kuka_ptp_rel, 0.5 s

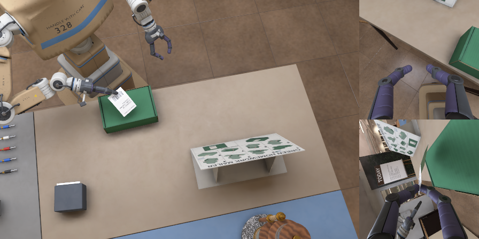R joints 62 47 -114 133 39 -41 -120, 400 -83 182, 72 62 -32, -40 0 -92, 0, tips 0 -5 145, 0 6 146. L joints 114 24 -122 135 -70 -34 -72, 409 220 163, 57 0 -82, 0 -100 0, 30, tips 0 23 146, 0 -23 147. Torso joints 482. Base. Camera 1016 -311 1545, -22 24 -94, 71 71 1

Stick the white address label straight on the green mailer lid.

R: PTP_REL {A1 -0.05, A2 -0.05, A3 0.01, A4 -0.07, A5 0.01, A6 0.01, A7 -0.01}
L: PTP_REL {A1 -0.03, A2 0.08, A3 0.00, A4 -0.06, A5 0.06, A6 -0.01, A7 -0.15}
L: GRIP(29.8)
SET_base({forward 1.1, left 6.0, turn_left -1.53})
